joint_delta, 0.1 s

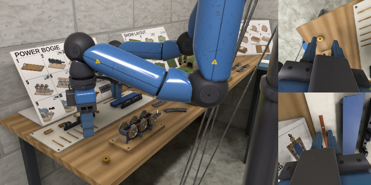R joints -6 15 75 0 -90 111, 522 -170 18, 0 0 -100, -96 26 0, 17. L joints 13 -6 117 0 -112 27, 381 284 118, 0 0 -100, 64 -77 0, 40. Torso joints 818. Base. Camera 33 772 460, 34 -86 -37, -93 -37 0

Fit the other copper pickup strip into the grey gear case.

R500501496500502500483 L500501499500500500500 B500500500
